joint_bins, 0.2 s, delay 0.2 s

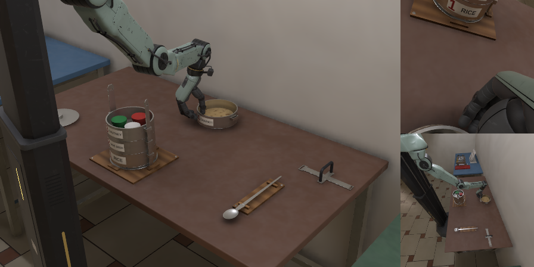R joints -29 37 46 9 -92 -135, 591 277 48, 39 -12 -91, -87 27 -41, 17, tips 20 38 148, 27 73 150, 5 74 150, -16 74 146. Torso joints 753. Base. Camera -398 -1291 999, 47 73 -49, 84 -55 -2

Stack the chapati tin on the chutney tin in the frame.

128 128 128 128 128 128 10 128 130 128 128 125 128 128 125 128 128 124 128 128 128 128 128
